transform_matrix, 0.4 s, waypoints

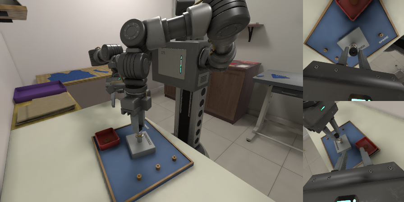R 561 98 135, 47 65 -60, 81 -59 0, 40. L 575 240 100, 0 0 -100, -93 -38 0, 29. Camera 816 581 388, -60 -68 -42, -74 67 -3
right matrix: 0.353 0.809 0.469 0.561 0.487 -0.587 0.646 0.098 0.799 0.000 -0.601 0.135; gripper: 0.040
left matrix: 0.376 -0.926 -0.003 0.575 -0.926 -0.376 -0.003 0.240 0.002 0.004 -1.000 0.100; gripper: 0.029

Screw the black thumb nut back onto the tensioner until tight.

right matrix: 0.353 0.809 0.470 0.562 0.487 -0.588 0.646 0.098 0.799 0.001 -0.602 0.135
left matrix: 0.974 -0.228 -0.004 0.575 -0.228 -0.974 -0.001 0.240 -0.004 0.002 -1.000 0.100
